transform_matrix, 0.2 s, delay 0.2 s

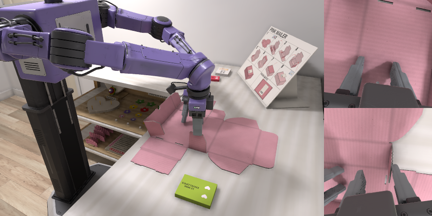R 617 -96 885, 3 9 -100, 13 -99 -8, 49. L 566 21 820, -5 -47 -88, -99 13 -1, 49. Base. Camera 737 -750 1336, -31 81 -50, 94 34 -3
right matrix: 0.991 0.131 0.034 0.617 0.127 -0.988 0.088 -0.096 0.045 -0.083 -0.996 0.885; gripper: 0.049
left matrix: -0.119 -0.991 -0.054 0.566 -0.875 0.130 -0.466 0.021 0.469 -0.008 -0.883 0.820; gripper: 0.049
base: 0.000 0.000 0.000

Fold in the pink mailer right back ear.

right matrix: 0.642 0.766 0.013 0.607 0.753 -0.635 0.173 -0.065 0.141 -0.101 -0.985 0.828; gripper: 0.050
left matrix: -0.116 -0.991 -0.061 0.565 -0.876 0.131 -0.464 0.019 0.469 0.000 -0.883 0.808; gripper: 0.050
base: 0.000 0.000 0.002
